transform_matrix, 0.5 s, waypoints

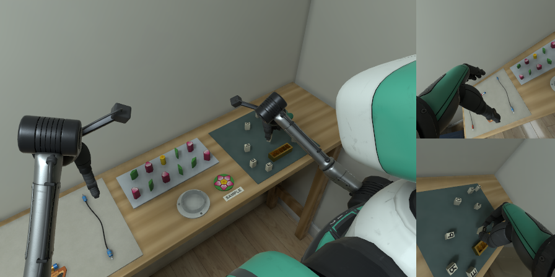R 489 -243 69, 1 0 -100, 48 -88 1, 3, tips 15 34 124, 16 60 125, 6 44 66, -9 40 58, -21 40 53. L 482 291 288, 0 0 -100, -100 0 0, 96, tips 15 12 123, 21 -106 124, 4 -106 125, -13 -107 122, -28 -104 102. Base. Camera 20 293 763, 59 -38 -71, -57 -82 -4
right matrix: 0.877 0.481 0.006 0.489 0.481 -0.877 -0.003 -0.243 0.004 0.006 -1.000 0.069; gripper: 0.003; thumb: 0.015 0.034 0.124; index: 0.016 0.060 0.125; middle: 0.006 0.044 0.066; ring: -0.009 0.040 0.058; little: -0.021 0.040 0.053
left matrix: 0.000 -1.000 -0.001 0.482 -1.000 0.000 -0.002 0.291 0.002 0.001 -1.000 0.288; gripper: 0.096; thumb: 0.015 0.012 0.123; index: 0.021 -0.106 0.124; middle: 0.004 -0.106 0.125; ring: -0.013 -0.107 0.122; little: -0.028 -0.104 0.102
base: 0.000 0.000 0.000

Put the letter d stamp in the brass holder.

right matrix: 0.116 0.993 0.025 0.450 0.993 -0.116 0.003 -0.285 0.006 0.025 -1.000 0.063; gripper: 0.000; thumb: 0.016 0.046 0.120; index: 0.018 0.048 0.121; middle: 0.006 0.045 0.063; ring: -0.010 0.042 0.056; little: -0.021 0.041 0.051
left matrix: 0.000 -1.000 0.000 0.482 -1.000 0.000 0.000 0.290 0.000 0.000 -1.000 0.289
